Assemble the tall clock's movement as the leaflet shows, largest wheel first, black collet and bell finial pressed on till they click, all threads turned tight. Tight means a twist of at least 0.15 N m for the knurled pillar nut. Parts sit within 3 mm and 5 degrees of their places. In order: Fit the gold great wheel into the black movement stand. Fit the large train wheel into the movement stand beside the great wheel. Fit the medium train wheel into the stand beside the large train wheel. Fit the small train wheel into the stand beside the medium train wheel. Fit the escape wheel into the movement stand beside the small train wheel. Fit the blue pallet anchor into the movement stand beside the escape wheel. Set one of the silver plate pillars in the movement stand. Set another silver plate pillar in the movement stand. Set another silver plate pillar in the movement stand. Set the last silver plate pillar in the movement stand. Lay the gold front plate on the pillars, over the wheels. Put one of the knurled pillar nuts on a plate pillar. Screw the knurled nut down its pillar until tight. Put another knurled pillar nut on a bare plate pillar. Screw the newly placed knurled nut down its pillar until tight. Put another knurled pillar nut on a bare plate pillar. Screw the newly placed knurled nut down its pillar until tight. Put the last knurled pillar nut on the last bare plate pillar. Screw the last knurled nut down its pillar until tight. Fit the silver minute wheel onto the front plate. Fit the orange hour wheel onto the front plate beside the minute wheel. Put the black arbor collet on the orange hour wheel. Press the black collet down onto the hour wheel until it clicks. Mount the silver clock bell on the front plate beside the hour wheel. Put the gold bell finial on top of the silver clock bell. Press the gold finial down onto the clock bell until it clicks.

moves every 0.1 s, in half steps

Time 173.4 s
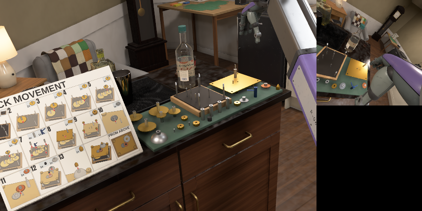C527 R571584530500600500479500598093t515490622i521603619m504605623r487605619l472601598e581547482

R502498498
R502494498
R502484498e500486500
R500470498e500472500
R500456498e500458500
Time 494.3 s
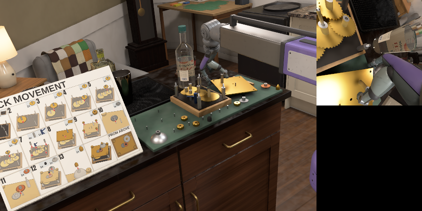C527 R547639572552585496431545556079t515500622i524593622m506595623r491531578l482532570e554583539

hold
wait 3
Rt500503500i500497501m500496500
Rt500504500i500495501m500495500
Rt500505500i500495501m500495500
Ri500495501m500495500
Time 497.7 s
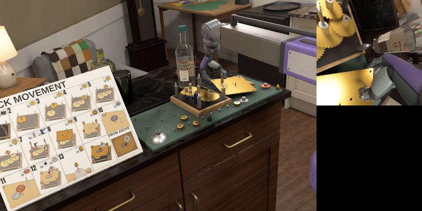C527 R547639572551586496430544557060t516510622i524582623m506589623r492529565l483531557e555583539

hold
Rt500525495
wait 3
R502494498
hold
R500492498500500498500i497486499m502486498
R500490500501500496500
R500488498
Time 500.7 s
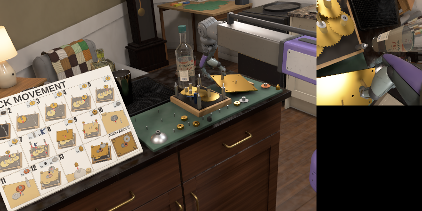C527 R548636573558581497434549557053t517514622i524578623m506587622r492529565l483531557e552581539

R507494505497498491500
R507496505497498493500t499519495i499492499m500490499
R507496505497500493500t500514496i500491499m499488499
R506498503497500495500t502511497i500489498m499488498
R504498503499500496500t501509498i500489498m500487498
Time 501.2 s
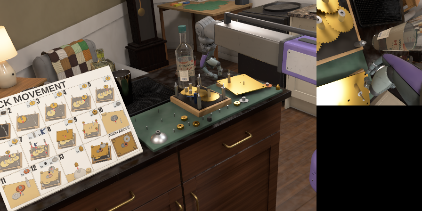C527 R549636574562578495437554555009t517541616i522561621m506569620r492529565l483531557e550581542

R504498501t501508498i500491498m500490498
Rt500506498i500493499m500493499
Rt498486506i501511503m500506503r499503513l499501514
Rt498488507i501509503m500505504
Rt498494505i501504502m500501503l499502511
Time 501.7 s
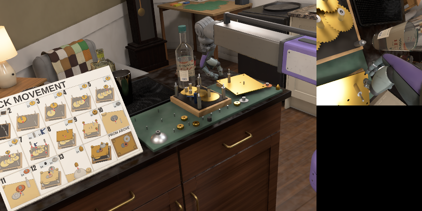C527 R549636575563577495437555556017t515534621i523565623m506567623r491531577l482531569e549581543

Rt499503502
Rt500505500i500495499m500495500
Rt500505500i500496499m500495500
Rt500504500m500495500
Rt500503500m500495500r500499500
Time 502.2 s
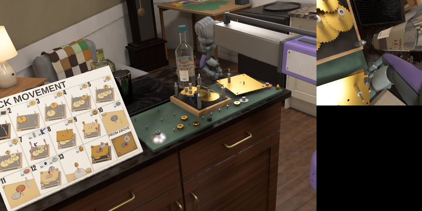C527 R549636575563577495437555556003t515541622i524559622m506559623r491532578l482532570e549581543

Rt500504500i500501500m500495500
Rm500495500
Rt500502500m500495500
R502486498t500491500i500501501m500505500r500500499
R502468498t500487500i500505501m500510500
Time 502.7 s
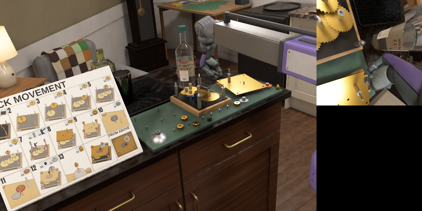C527 R549634575563577495437555555005t515539622i524561622m506557623r491531579l482532570e549581543

R505454497501500504500t500485500i500508501m500513500
R511450496501498508500t500487500i500510500m500512500
R515458492501496516500t500489500i500510500m500510500
R520472491504494527500
R522480489506492536500i500503499
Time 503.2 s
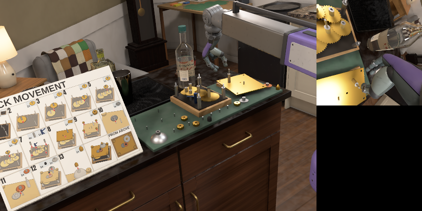C527 R551625573552586499428544554037t515522622i524574623m506573623r491531578l482532570e557572540

R526488490506492539500
R524490490506492539500
R526492488506492539500
R526494488506492537500
R524500490504492535500
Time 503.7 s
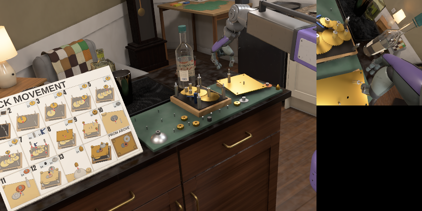C527 R556624571521598506415515550038t515521622i524574623m506574623r491531578l482532570e578572534

R517514493504494527500
R513532496
R507546497
R503550496
R502544498
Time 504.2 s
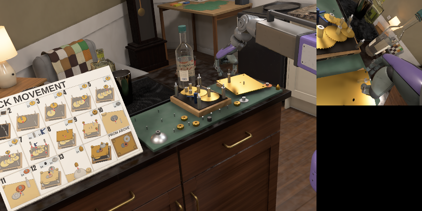C527 R557634571512599507413507548038t515521622i524574623m506574623r491531578l482532570e585581533

R502532498
R502522498
R502512498
R502506498
hold
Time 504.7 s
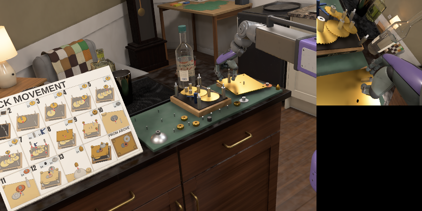C527 R557639571512599507413507548038t515521622i524574623m506574623r491531578l482532570e585586533

hold
hold
R502498498
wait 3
R498498498
R496498499
R494498501
R493498503
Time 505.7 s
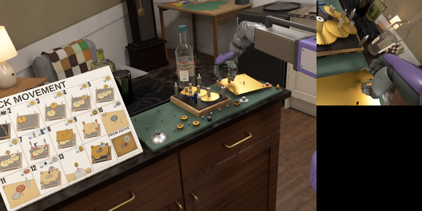C527 R556639571512599507413507548038t515521622i524574623m506574623r491531578l482532570e584587533

R489498504
R487498508
R485498508
R482498509t500506499
R483498507t500507499
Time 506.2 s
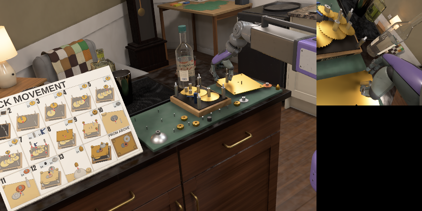C527 R552639573512599507413507548042t515517622i524574623m506574623r491531578l482532570e581587535

R483498507t500508499
R485498508t501507499
R487498508t501507499
R491498505
R495498503t501506499
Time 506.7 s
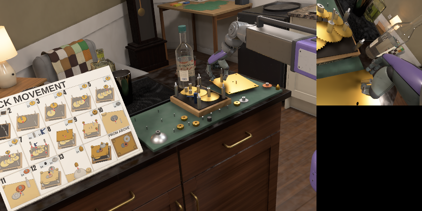C527 R549639575512599507413507548038t515521622i524574623m506574623r491531578l482532570e578587537

R498496502
hold
Rt500505499
R500498500
hold
Rt500504499
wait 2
Rt499500499i500503500m500503499
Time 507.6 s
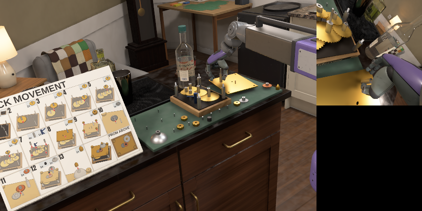C527 R548639575512599507413507548037t515522622i524574623m506574623r491531578l482532570e577587538

Rt499495499i500507500m500507499
Rt499491499i500509500m500510500
Rt500486500i500510500m500511500
Rt500486501i500510500m500511500
Rt500488501i500511499m500511500
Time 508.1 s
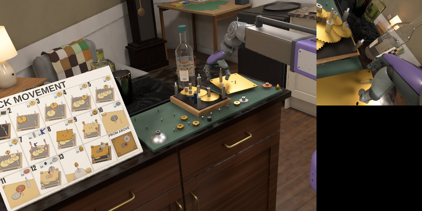C527 R548639576512599507413507548068t515506622i524589623m506589623r491531578l482532570e577587538

Rt500489500i500510498m500511500
Rt500489500i500510497m500511500
Rt500489500i500510497m500510500
Rm500507500
Ri500503499
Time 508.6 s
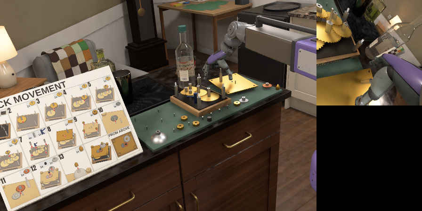C527 R548639576512599507413507548093t514490622i524603619m506605623r491531578l482532570e577587538

hold
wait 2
R500498498496500497500
R500498500495502493500
R500500500494502489500
R500500500494502489500
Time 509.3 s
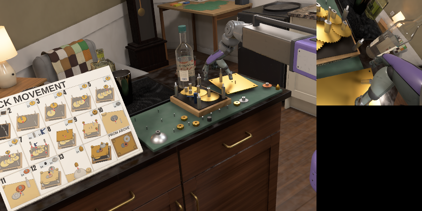C527 R548639576518598504414514549093t514490622i524603619m506605623r491531578l482532570e575586539

R498500500494502489500
R498500500494504489500
R498500500494504489500
R500500502493502491500
R500498500493502491500
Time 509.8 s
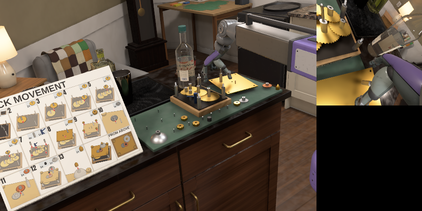C527 R548640576527596498417524550093t514490622i524603619m506605623r491531578l482532570e569585543

R500498500495502491500
R502498498
R505498497498500498500
hold
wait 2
R504498499
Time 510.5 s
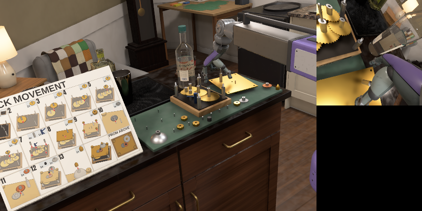C527 R548640576530595495418528550093t514490622i524603619m506605623r491531578l482532570e567584544

hold
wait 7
Rt501504500i500497501m500496500
Rt501507500i500494502m500493500
Rt500510500i500491502m500490500
Rt500510500i500490502m500490500
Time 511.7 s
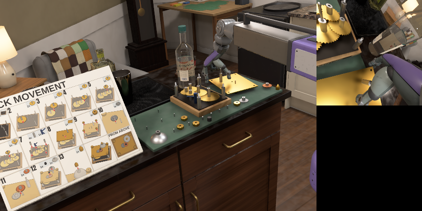C527 R548640576530595495418528550086t515497622i524597621m506599623r491531578l482532570e568584544

Rt500510500i500491502m500501500
Rt500505500m500502500
Rt500503500
Rt500499500i499496500m500498500
R504498499t500501500i499495500m500496500r500499496l501499498
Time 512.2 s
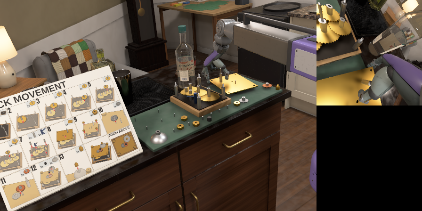C527 R548640576530595495418528550074t515506622i524591623m506599623r491531578l482532570e568584544

Rl501499496
Rt500502500i499496501r500499496
Rr500499496l501500497
Rr500499496l501500497
Rr500499496
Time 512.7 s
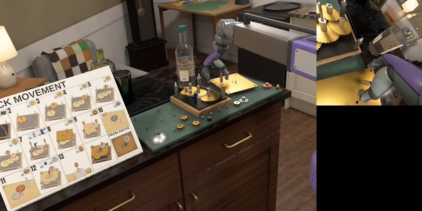C527 R548640576530595495418528550071t515507622i524589623m506597623r492530573l482531565e568584544

Rr500500497
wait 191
Rt500501500i500497500
Rt500506500i499494501m501495501r500500497l501500499
Rt500508500i499493501m501494501r500499496l501500497
Rt500508499i499492500m500493500r500499496l501500496
Ri499493500m500494500r500499496l501500496
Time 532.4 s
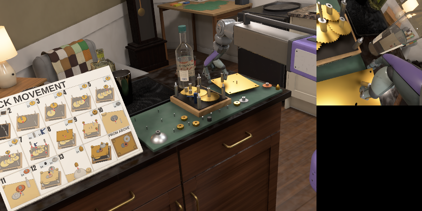C527 R548641576530595495418528550060t515514622i524584623m506593623r492529568l483531560e568584544

Rt500504500i499494500r500500496
Rt500506500i499493500m501494500
Rr500500497
Rt500507499i499493500
Rm501494500l501500500
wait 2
Rt501511498i499491499m501491499
Rt501517497i499488500m501488499
Rt501517497
Rt501519496i498487499m501487499
hold
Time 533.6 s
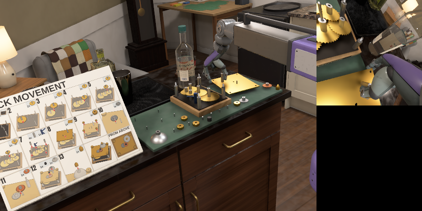C527 R548641576530595495418528550056t515515622i525581623m505591623r492529564l483531557e568585544

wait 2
R502496498
R502494498
R502492498
R502490498
R502490498
R502488498
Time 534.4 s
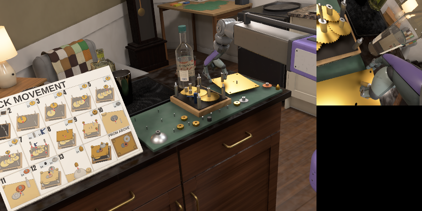C527 R548640576530595495418528550056t515515622i525581623m505591623r492529564l483531557e568584544

R502488498
R502488498
R502488498
hold
hold
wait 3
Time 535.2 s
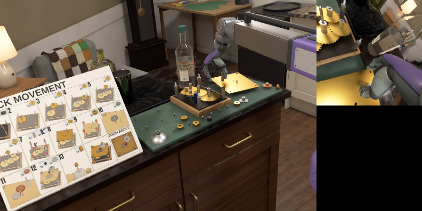C527 R548639576529596496418527550056t516515622i525581623m505591623r492529564l483531557e568583544

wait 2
R502492498
R500490498499500496500
R500488498497500495500
R500488498497500493500
R502488500497500493500
R500488500497500493500
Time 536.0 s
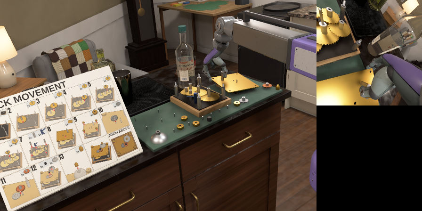C527 R548638576531595495418529550057t516515622i525581623m505591623r492529564l483531557e567582544

R500490498495500495500i496487500m503487499
R500486498
R502488498497500495500
hold
hold
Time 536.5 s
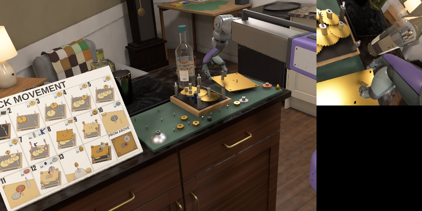C527 R548637576533594493419532549057t517514622i524580624m505592623r492529564l483531557e566581545

R502492500499500496500t499521495i498489499m502486499
R502502500500500500500t499514496i501492498m499489498
Rt499507498
Rm499495499
Rt498480505i501511501m500503502r499503514l499502514
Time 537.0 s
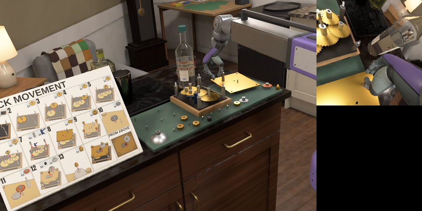C527 R548637576533594493419532549015t517539617i523564621m506572621r492529564l483531557e566581546

Rt498480505
Rt498480504
Rt497487502l500501503
Rl500500501
R501498494t499499500
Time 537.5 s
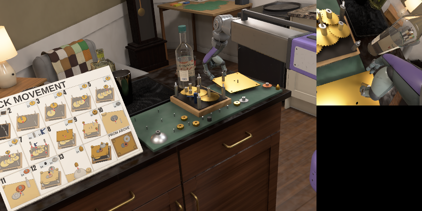C527 R548637576533594493419532549047t515514622i524576623m507576623r492532579l482533570e566581546

R497498491i500503501m500503500
R497498491t500498500i500507501m500506500
R499496494t501500500i500503500m500503500
Rt500497500i500504500m500504500
Rt500495500i500506500m500506500
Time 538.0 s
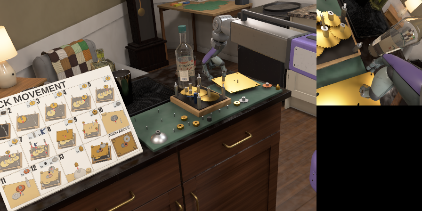C527 R547637575533594493419532549052t515514622i524581623m507581623r492532579l482532570e565581544

Rt500491500i500509499m500509500
Rt500489500i500510499m500510500
Rt500489500i500510498m500511500
Rt500489500i500510498m500511500
Ri500507498
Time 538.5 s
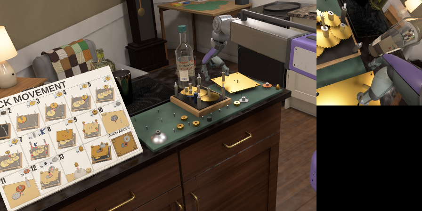C527 R547637575533594493419532549083t515498622i524596621m507597623r492532579l482532570e565581544

hold
hold
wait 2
R508500503497502504500
R513500508493502505500
R514502512491502505500
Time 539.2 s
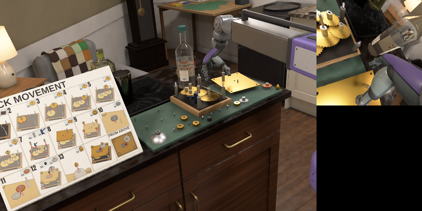C527 R548637576532594491419532549091t515494622i524600620m507601623r492532579l482532570e567581546

R512502512493502505500
R512504512493504505500
R511506510495502505500
R507508505497502504500
R504508501
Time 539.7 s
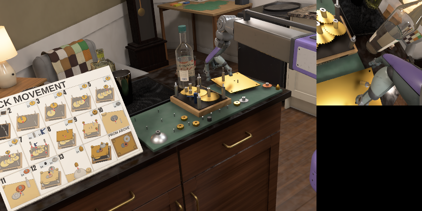C527 R550639578528595485419532549091t515494622i524600620m507601623r492532579l482532570e570583552

R502506498
R502504498
hold
hold
R502498498
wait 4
R500498498t500502500i500497501m500498500
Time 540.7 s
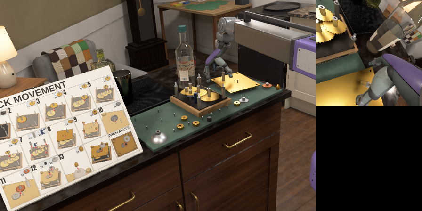C527 R550641578528595485419531549091t515494622i524600620m507601623r492532579l482532570e570584551

Ri500498500m500499500r500500499
Rt500507501i500496501m499496500r500499496l501499498
Rt500501500i500499500m500499500r500500499l500500501
Rt500502500i500499500m500499500l500500501
Rt500505500i500497501m500497500r500499498l501500499
